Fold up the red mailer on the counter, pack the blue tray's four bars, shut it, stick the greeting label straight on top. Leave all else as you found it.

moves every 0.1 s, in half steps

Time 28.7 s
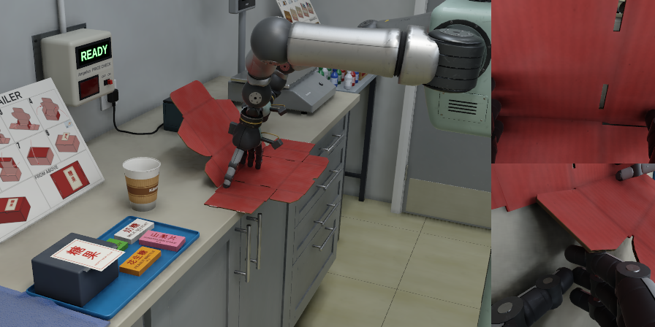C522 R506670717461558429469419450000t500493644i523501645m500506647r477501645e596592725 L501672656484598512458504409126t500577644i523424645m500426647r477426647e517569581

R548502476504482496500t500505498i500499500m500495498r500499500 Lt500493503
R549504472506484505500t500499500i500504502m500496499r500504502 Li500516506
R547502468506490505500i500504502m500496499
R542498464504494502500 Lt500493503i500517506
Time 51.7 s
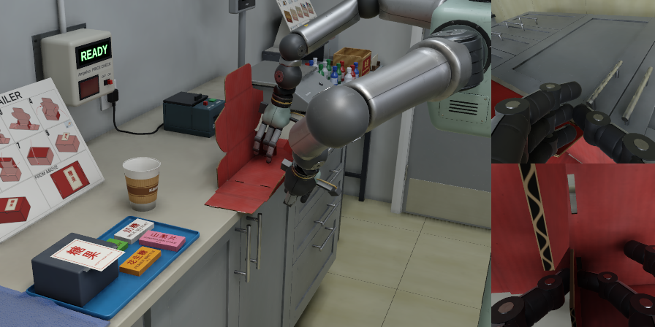C522 R523671694482598509460501408000t500494644i523553646m500509642r477537647e591567723 L534668613495573569448557436000t500508645i523498646m500494647r477497646e537581496

R504516502 L460502542507504491500e468504537
L447500531506504482500e471496535
L443500527504504476500
L447500527501502472500
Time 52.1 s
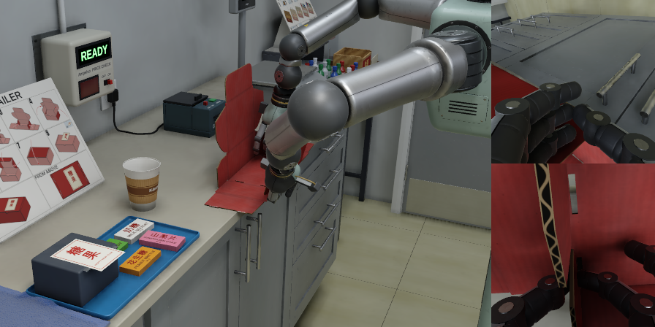C522 R523671694482598509460501408000t500494644i523553646m500509642r477537647e591567724 L524669621505569572453565441000t500508645i523498646m500494647r477497646e530581504

L453500532495502469500r500501500
L458498538491500469500
L466496545486498475500
L473496548482500482500
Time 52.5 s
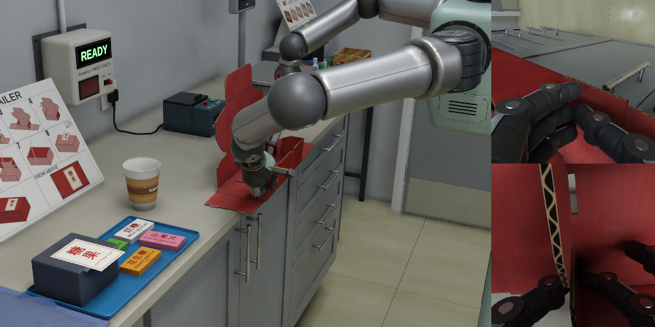C522 R523671694482598509460501408000t500494644i523553646m500509642r477537647e591567724 L515669629521571568468570437000t500508645i523498646m500494647r477498646e522581517

L483496549476500494500t500497499m500504499
L490496545472498501500e466472587
L498496540467498509500t500498499m500503499
L505496537464500515500
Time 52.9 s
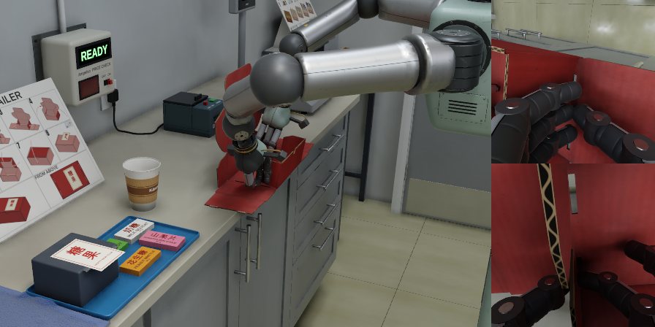C522 R523671694482598509460501408000t500494644i523553646m500509642r477537647e591567724 L512668639522583552469556423000t500508645i523499645m500494647r477498646e516575535

L509496537464500515500
L513496537464500515500
L517498536466500515500
L523498532469500513500
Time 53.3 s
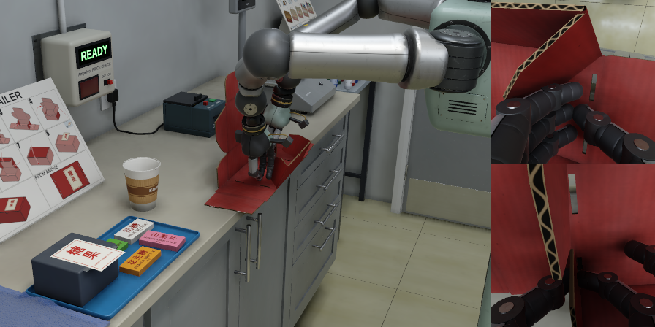C522 R523671694482598509460501408000t500494644i523553646m500509642r477537647e591567724 L514668645513594532465535413000t500508645i523499645m500494647r477498646e513569557

L530500525479500510500
L531500515489500505500
L520500504
hold
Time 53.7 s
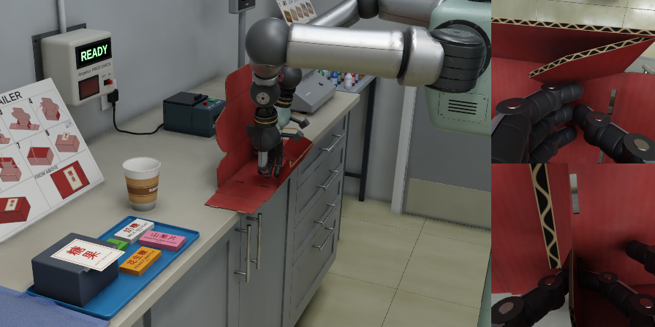C522 R523671694482598509460501408000t500494644i523554646m500509642r477537647e591567724 L520668650508598519463521409000t500508645i523499645m500494647r477498646e514567568

hold
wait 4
L500500498
hold
hold
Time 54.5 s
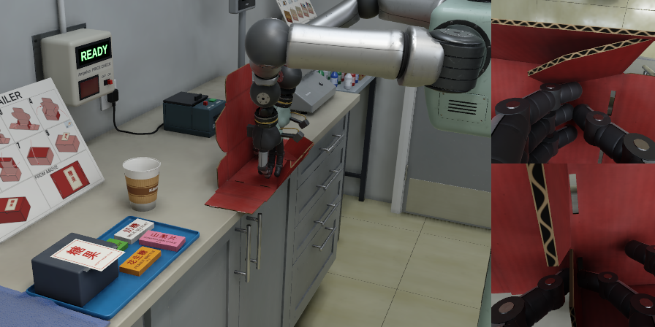C522 R523671694482598509460501408000t500494644i523554646m500509642r477537647e591567724 L521668650508598520463521409000t500508645i523498645m500494647r477498646e514567567

hold
L474500494t500497499m500504499
L449500483502500500500e498494484
L443500467508500497500e494498453
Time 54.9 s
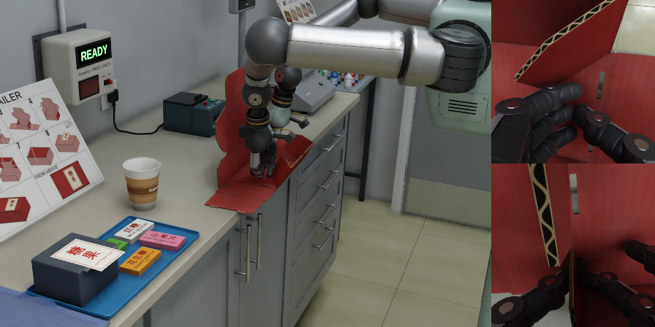C522 R523671694482598509460501408000t500494644i523554646m500509642r477537647e591567724 L513668647508597521463522410000t500508645i523498646m500494647r477498646e514567566

L446500453517500494500e495506425
L448500437523500490500m500503498
L450496429525500490500
L454498437526502498500
